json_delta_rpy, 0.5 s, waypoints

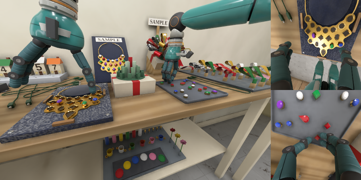R 593 -322 878, 0 0 -100, -41 91 0, 20, tips 0 -19 146, 12 18 147, -12 18 147. L 459 91 933, 0 25 -97, 2 -97 -25, 126, tips 0 75 146, 12 -74 147, -12 -74 147. Base. Head -16 23. Camera 193 -26 1010, 89 -26 -38, -28 -96 0

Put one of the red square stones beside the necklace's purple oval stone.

{"right": {"position": {"x": 0.4, "y": -1.0, "z": -9.4}, "rotation": {"roll": 0.0, "pitch": -0.1, "yaw": -0.1}, "grip": 0.17, "thumb": {"thumb_x": 0.0, "thumb_y": -0.8, "thumb_z": 0.0}, "index": {"index_x": 0.0, "index_y": 1.1, "index_z": 0.0}, "middle": {"middle_x": 0.0, "middle_y": 1.1, "middle_z": 0.0}}, "left": {"thumb": {"thumb_x": 0.0, "thumb_y": -0.1, "thumb_z": -0.2}}, "base": {"forward": 0.0, "left": -0.1, "turn_left": 0.0}}
